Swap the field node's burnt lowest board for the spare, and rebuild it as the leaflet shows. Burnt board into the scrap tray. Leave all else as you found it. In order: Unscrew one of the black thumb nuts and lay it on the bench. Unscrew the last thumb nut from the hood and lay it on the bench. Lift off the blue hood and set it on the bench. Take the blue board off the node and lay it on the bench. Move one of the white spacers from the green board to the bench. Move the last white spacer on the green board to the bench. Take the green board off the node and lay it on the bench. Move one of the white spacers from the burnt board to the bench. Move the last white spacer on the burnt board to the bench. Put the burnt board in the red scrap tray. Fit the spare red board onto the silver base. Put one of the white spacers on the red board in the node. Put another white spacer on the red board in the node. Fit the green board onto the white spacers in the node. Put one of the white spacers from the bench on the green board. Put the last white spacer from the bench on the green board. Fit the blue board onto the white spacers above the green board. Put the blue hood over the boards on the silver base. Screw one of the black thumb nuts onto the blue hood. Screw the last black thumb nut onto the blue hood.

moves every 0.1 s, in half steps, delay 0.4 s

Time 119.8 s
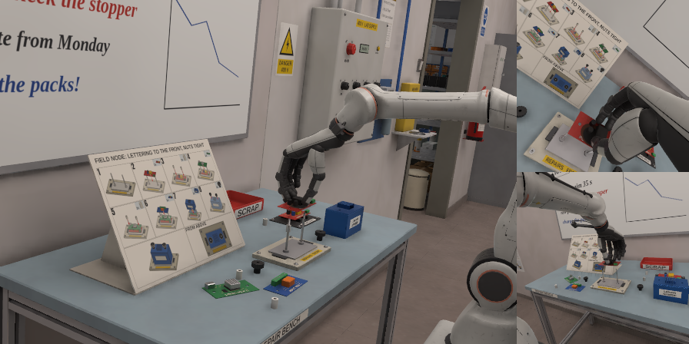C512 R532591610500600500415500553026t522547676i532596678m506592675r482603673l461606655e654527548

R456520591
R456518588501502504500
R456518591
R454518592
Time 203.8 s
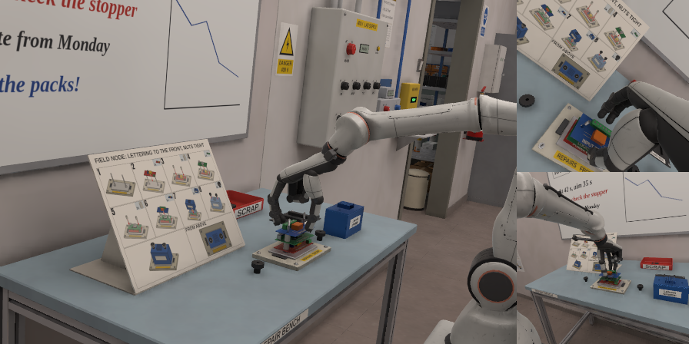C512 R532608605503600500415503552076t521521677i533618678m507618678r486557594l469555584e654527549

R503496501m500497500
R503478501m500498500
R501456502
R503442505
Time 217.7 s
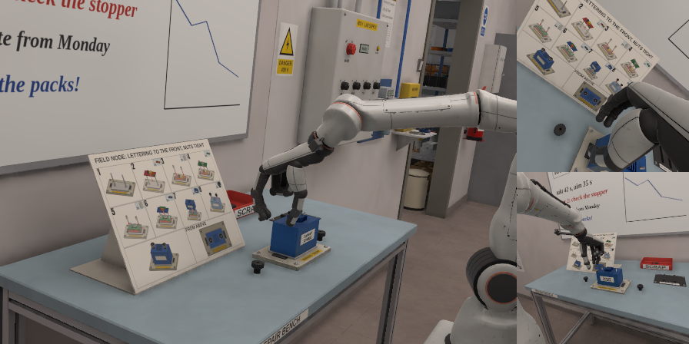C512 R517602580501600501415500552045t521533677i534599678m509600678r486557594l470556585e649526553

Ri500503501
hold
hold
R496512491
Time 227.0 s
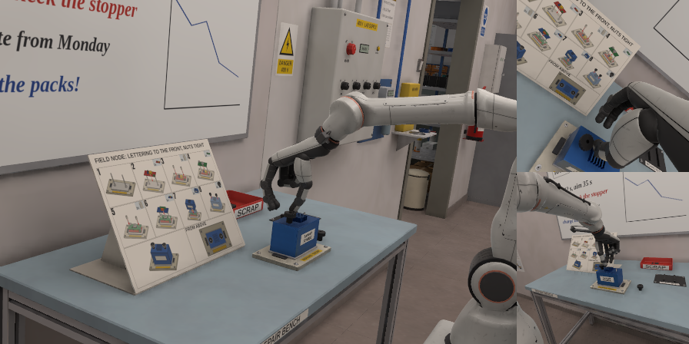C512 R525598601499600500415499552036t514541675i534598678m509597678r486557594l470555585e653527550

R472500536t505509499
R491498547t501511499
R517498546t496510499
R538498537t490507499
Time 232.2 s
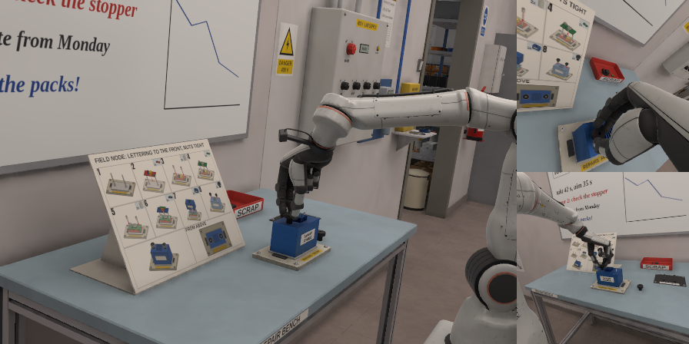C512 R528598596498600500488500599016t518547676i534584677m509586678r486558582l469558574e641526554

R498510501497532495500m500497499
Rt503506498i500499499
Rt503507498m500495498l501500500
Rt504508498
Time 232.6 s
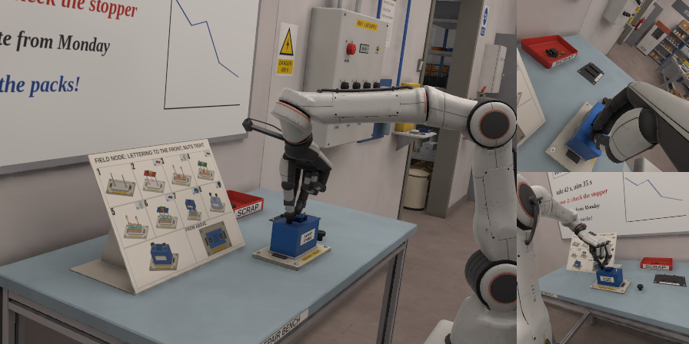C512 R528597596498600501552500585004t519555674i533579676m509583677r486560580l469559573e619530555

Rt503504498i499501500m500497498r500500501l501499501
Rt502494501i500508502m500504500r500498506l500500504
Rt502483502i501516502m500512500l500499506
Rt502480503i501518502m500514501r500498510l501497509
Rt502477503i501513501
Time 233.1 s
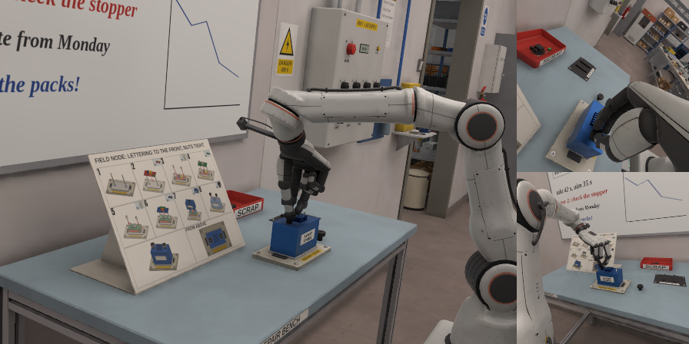C512 R528597596499600500555500584004t519556674i533579676m509583677r486560581l469559574e617530556

Rt502478504i500504501r500498504
Rt500495501r500500502l500500502
Rt500502500i500499500
R503484501t500505500
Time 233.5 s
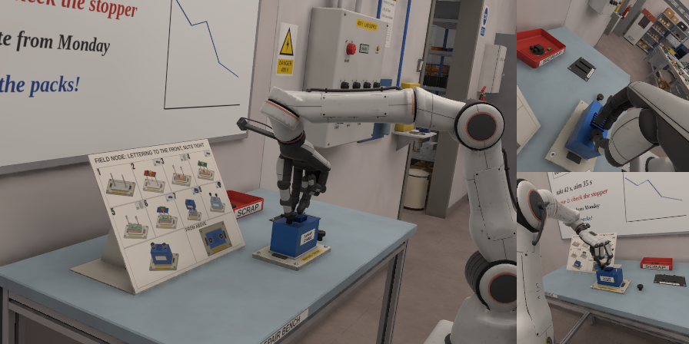C512 R528598596500600500555500584037t521538676i534597678m509597677r486557592l470556583e617530556

R504460502t500503500
R507452507500496500500
R511464516500488500500
R517480525500478500500
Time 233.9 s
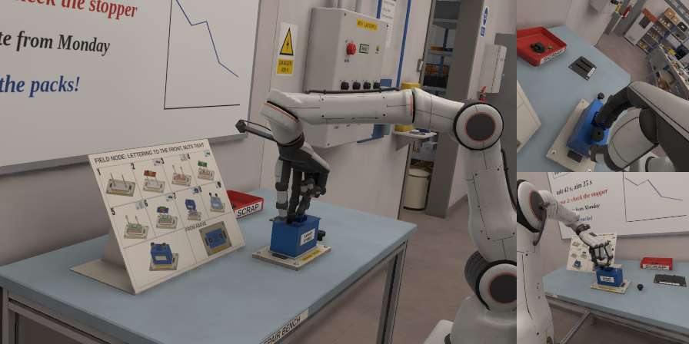C512 R528597596500600500555500584042t522534677i534597678m509598677r486557594l469555585e617530556

R520490530500470500500
R523500533500466500500
R525504536500464500500
R526506538501464502500
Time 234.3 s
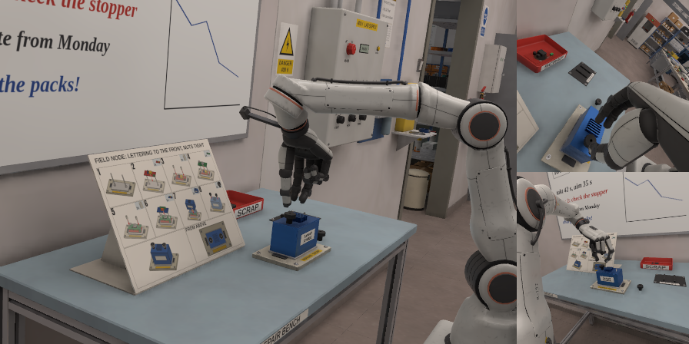C512 R530589599500600500547500588041t522535677i534597678m509598677r486557594l469555585e621529556

R526504538501464502500
R526506538501464502500
R527506535501466502500
R527506535501464502500
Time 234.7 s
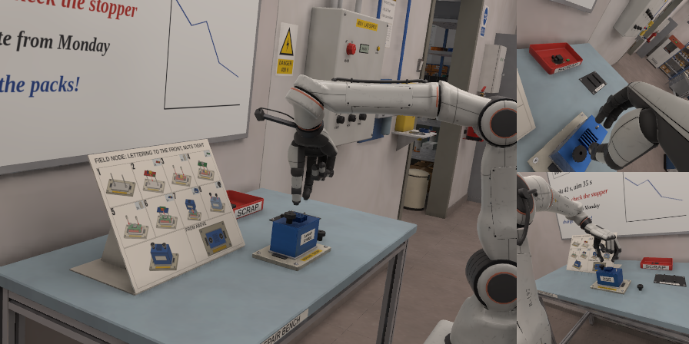C512 R535590607501600500522500598041t522535677i534597678m509598677r486557594l469556585e634527555

R525506536502464503500
R524506535502466503500
R523506533501464502500
R524508535500464500500
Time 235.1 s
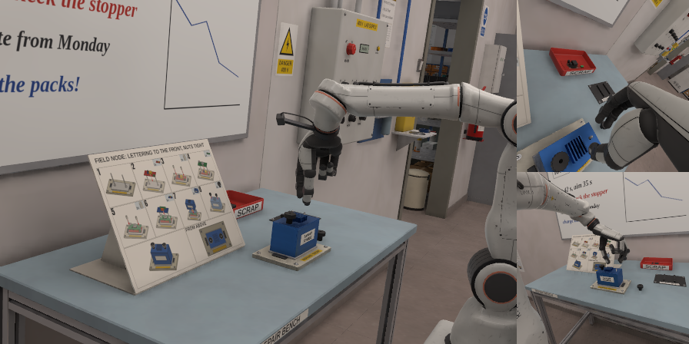C512 R540592615501600499494501600041t522535677i534597678m509598677r486557594l469556585e645526553

R526510538501466502500
R527516542502466503500
R529524546501464502500
R529528543499464503500
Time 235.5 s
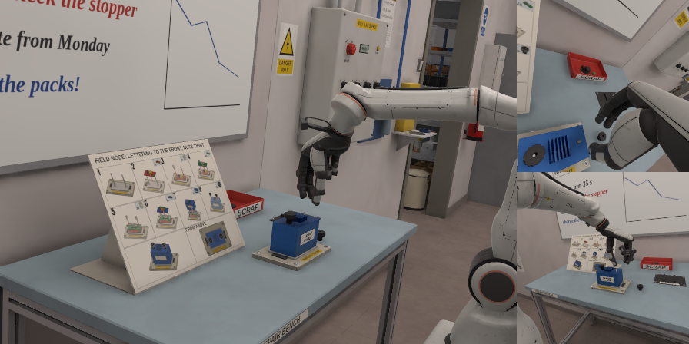C512 R544594622501600499467501594041t522535677i534597678m509598677r486557594l469556585e653527549

R526524538499466503500
R524524535501466502500
R522526536501466502500
R523526533501466502500
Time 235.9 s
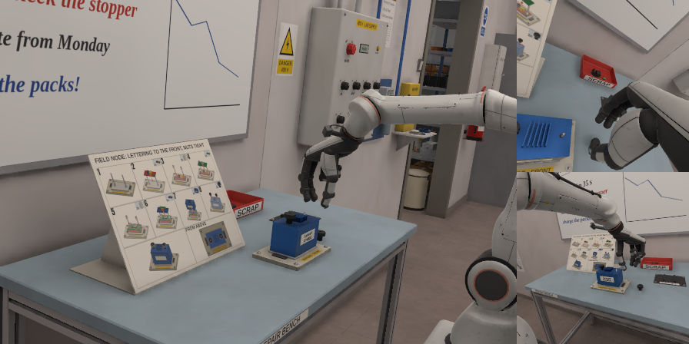C512 R550599632501600499442501581041t522535677i534597678m509598677r486557594l469556585e654527545

R522524531501468502500
R517524525501476502500
R514528520501486502500
R508522512
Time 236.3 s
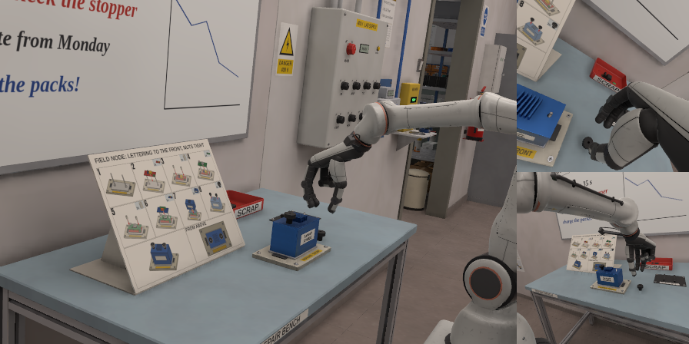C512 R555604639501600500422501563041t522535677i534597678m509598677r486557594l469556585e651527546

R503508505500500500500
hold
hold
hold
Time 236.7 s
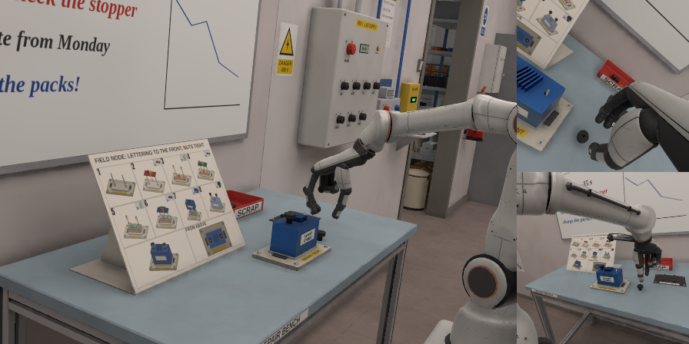C512 R557610644500600500415500552041t522535677i534597678m509598677r486557594l469556585e648526549

hold
hold
R501500497
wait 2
R499502498
R494514492
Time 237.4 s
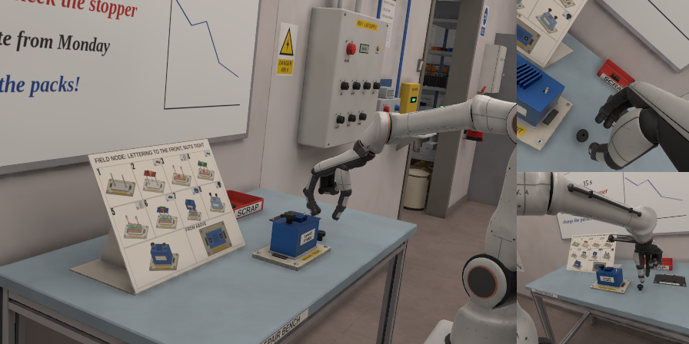C512 R557610644500600500415500552041t522535677i534597678m509598677r486557594l469556585e648526549

R490526482
R492532481
R494528487
R497526492
R499524496
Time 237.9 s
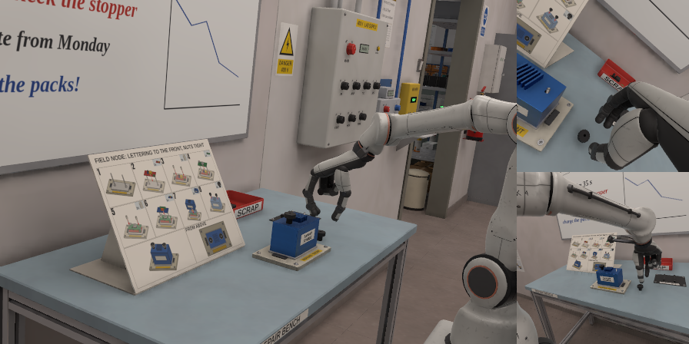C512 R556612642500600500415500552041t522535677i534597678m509598677r486557594l469556585e648526549

R502524499
R501522502
R500512500
hold
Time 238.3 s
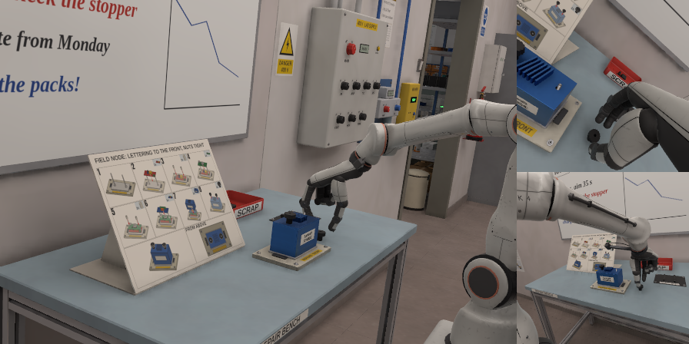C512 R555618640500600500415500553041t522535677i534597678m509598677r486557594l469556585e647526549

hold
hold
Rt500504500i500497500m500498501
Rt500506500i500495500m500496501
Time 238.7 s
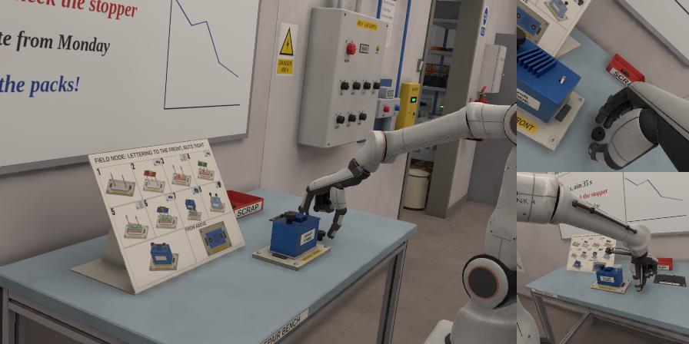C512 R555622640500600500415500553041t522535677i534597678m509598677r486557594l469556585e647526550

Ri500495500m500495500
Rt499505500i500495500m500494500
Rt499505500i500495500m500494500
Rt500505500i500495500m500495500
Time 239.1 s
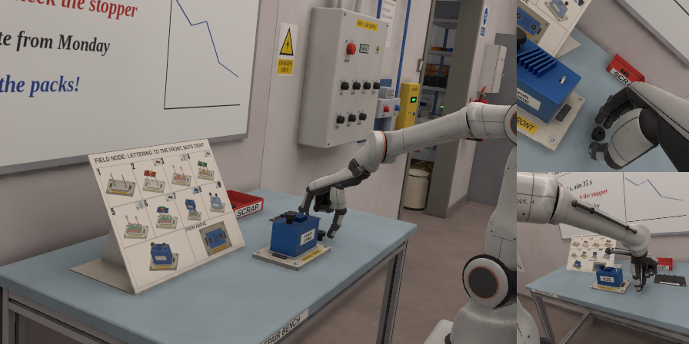C512 R555622640500600500415500553035t522538677i534594678m509596678r486557594l469556585e647526550

Rt500505500i500495500m500494500
Rt500500499i500495500m500499500
Rt500503499i500499500m500498499
Rt501509498i499498499m500496498r500500498l501500498
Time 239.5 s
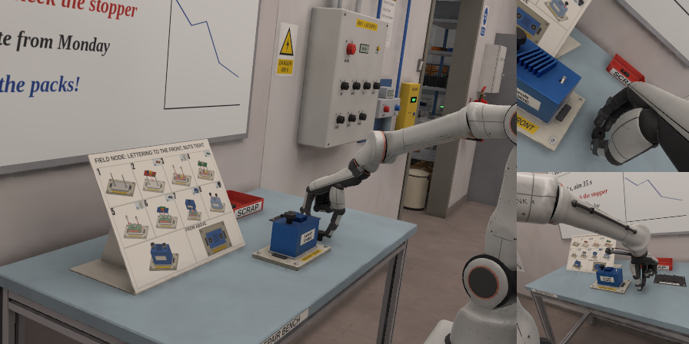C512 R555622640500600500415500552023t521544677i534588678m509589678r486557594l469556585e647526550

Rt501515496i499496498m500494497r500500496l501501496
Rt501513497r500500496
R500496500r500500496l501501496
R496478491t501511497r500500496l501501497
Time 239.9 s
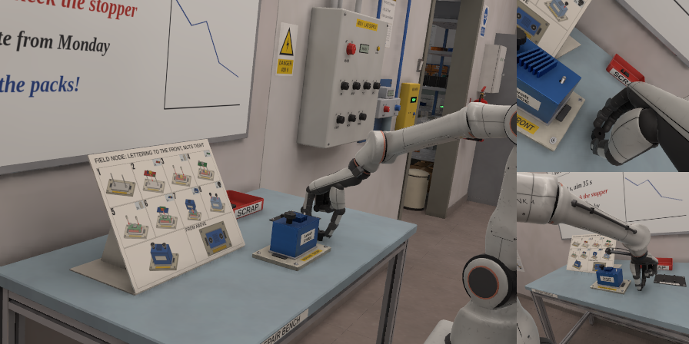C512 R555622640500600500415500552021t521545677i534586678m509588678r486557593l470556585e647526550

R489456481r500500496l501501497
R479436466r500501496l500501497
R472428456t501513496i499494498m499493497r500501496l500500497
R469426448t501515496m499492497r500501496l500501497
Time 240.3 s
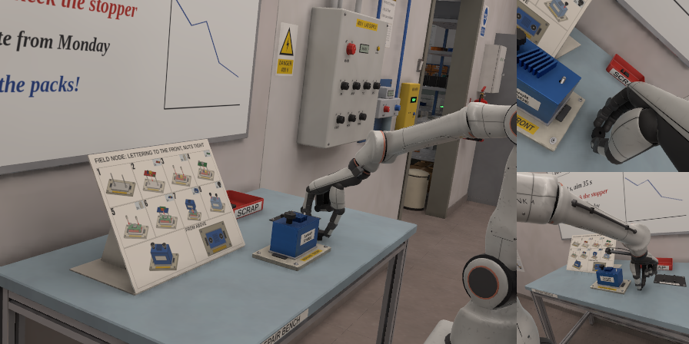C512 R554621639500600500415500552020t521546677i534586678m509588678r486557588l470557579e647526549

R468426447i498493498r499501496l500501497
R469436448l500501497
R472446452r499502498l500501498
R471460454
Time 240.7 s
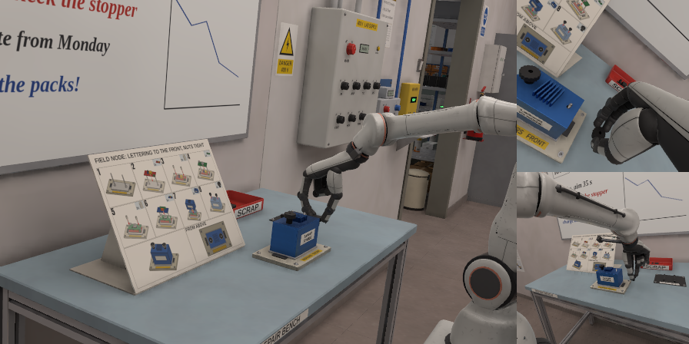C512 R549606630500600501415500553019t521546676i534586678m509588678r486558583l470558575e653527545

R472470456498498501500
R479494466
R489512481
R497514492
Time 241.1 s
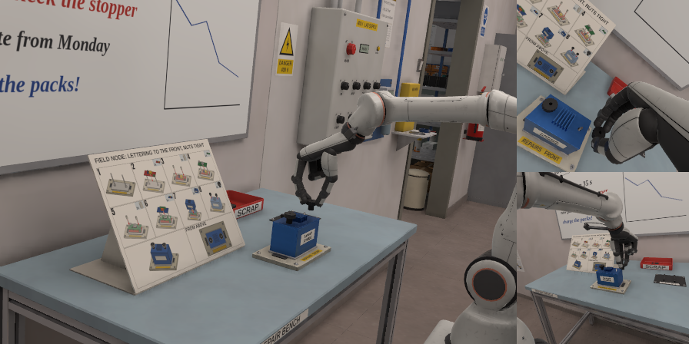C512 R542594619500600501415500553018t521547676i534586678m508587678r486560580l469559573e656527544

Rt501512497i499493498m500494498r500502499
Rt501509497i499494498m500496498
hold
hold
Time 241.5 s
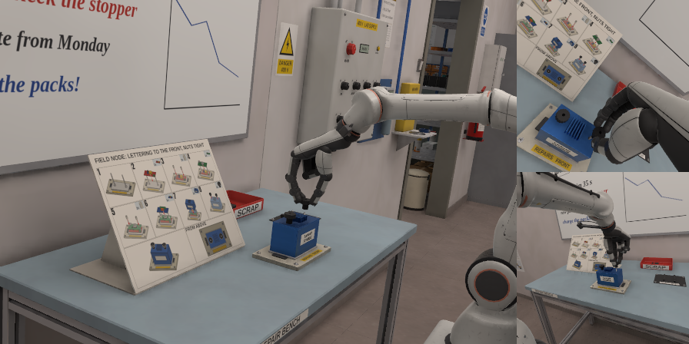C512 R539594614500600500415500552018t521547676i534586678m508587678r486560580l469560573e657527545

R502504499m500495499
R503508498
R502508499
R503506501
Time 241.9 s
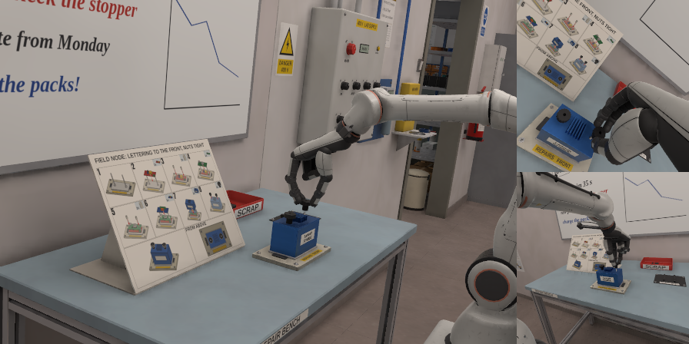C512 R539594614500600500415500552019t521546676i534586678m508587677r486561579l469560572e657527545

R503508501
R502508499
R500512500t501512497i499494498m500495498
R501514502499504498500t501514497i499493498m500494498
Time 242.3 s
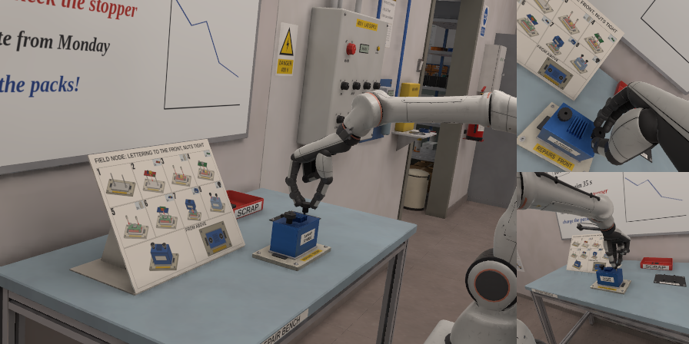C512 R539596614500600500415500552019t521546676i534586678m508587678r486561579l469560572e657527545

R503514501499522498500t502515496m500494498
R502514499499540498500
R502514499499550498500
R500514500499552498500i498493498
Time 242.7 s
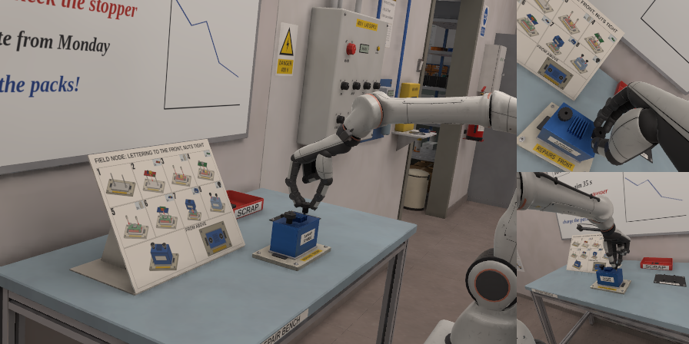C512 R539596614500600500415499553018t521546676i534585677m508586678r486561579l469560572e657527545

R500512500499558498500
R500512500501568497500
R500512500501568497500
R500512500501540497500
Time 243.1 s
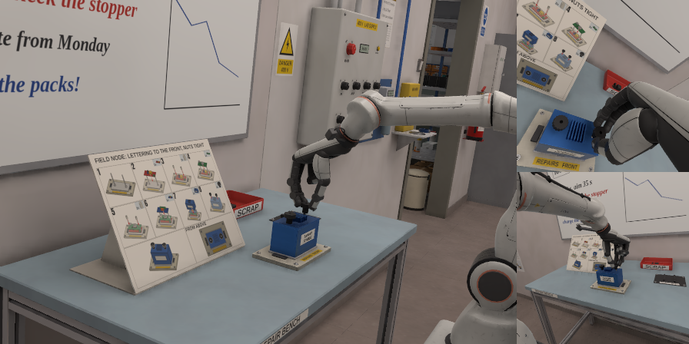C512 R540596614499600500438500579018t520547676i534585677m508586678r486561579l469560572e658527547

R500510500499516496500
hold
R503500501
Rt502510498i499493498m500495498
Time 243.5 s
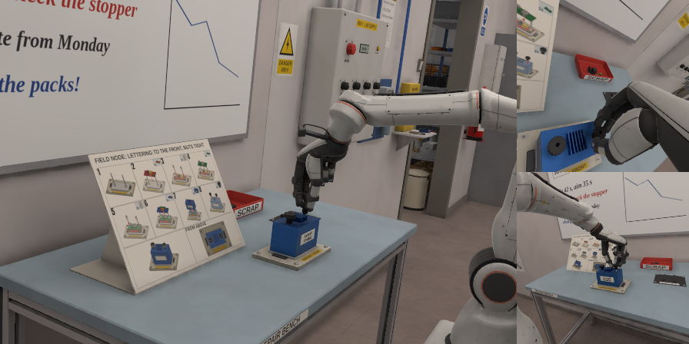C512 R539598614498600500477499597018t521547676i534586678m508587678r486561579l469560572e651526551

R502500503t500504499i500498499m500498499
R501500504t500499500i500501500m500501500
R500498507i500502500m500502500
R499498513t500499499i500503500m500503500
R496498515t500499499i500503500m500503500
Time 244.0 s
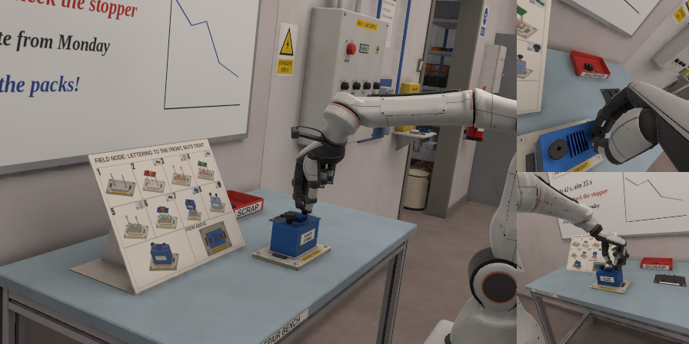C512 R539598614500600500478500598019t521547676i534586678m508587678r486561579l469560572e650526552

R491498516500496500500t500498499i500506500m500506500r500499502l500499502
R474498515500484500500t501496499i499508500m500508500l500500504
R456498518501470502500r500497508l500498505
R458498531501464502500t503502499r500498505l501497508
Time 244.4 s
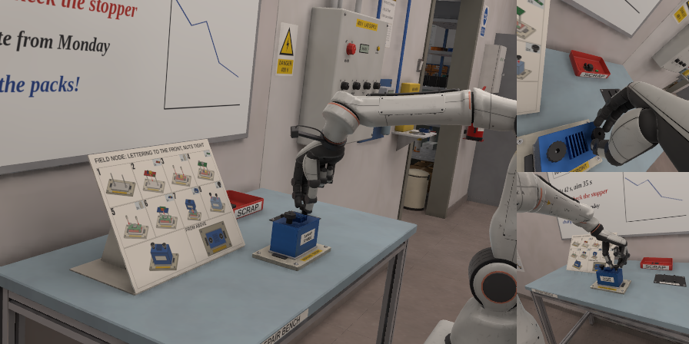C512 R539598615500600500478500598027t521540677i534589678m508590678r486561579l469560572e648526552

R475498541501464502500t502506499r500498509
R503498539501464502500t499508499r500499507l500500504
R526496531499462503500t496507499r500499506l501500503
R540496512501462504500t492502500m501499500
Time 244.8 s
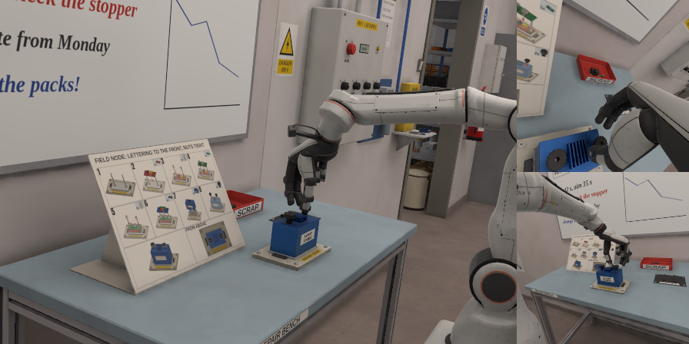C512 R532598619501600500463501593046t522529677i534597678m508598678r486559585l469558577e644526553

R541498486502464503500t492497501
R527498462501464502500t494493502
R510498447501464502500t497491502
R485500450498468501500t502491502
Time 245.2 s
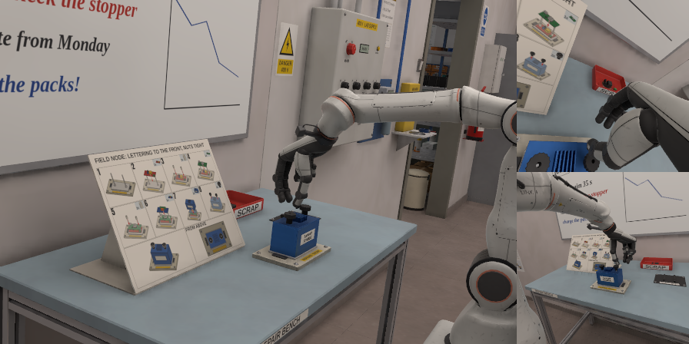C512 R533598626501600499439502579035t525542675i533597678m508598678r486557593l469556583e647526551

R466500458498474501500t506493502
R453502481498484501500t509498501
R452500508t509505500
R468500534t506509499
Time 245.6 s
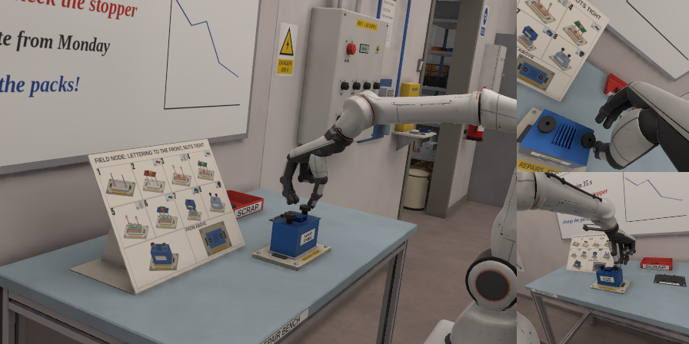C512 R537597618500600501420500560039t513536676i533597678m509597678r486557594l470556584e654527547

R488498547t501511498
R513498544t496510498
R533498538t490508499
R547498516t488500500
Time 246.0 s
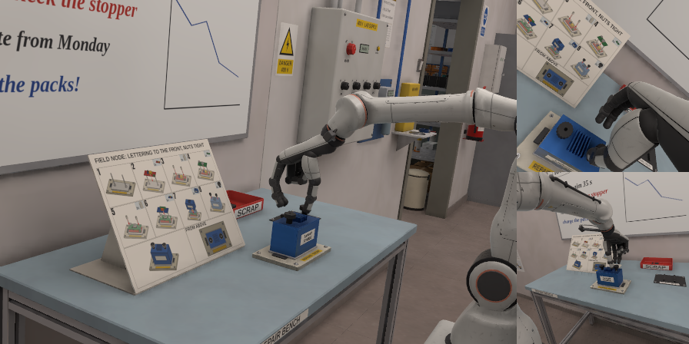C512 R528598615501600500415501552049t525526678i533597678m509597678r486557594l470556584e647526552

R548500492t491495501
R533500467t494491502
R514500454t499490502
R488500455t503490502
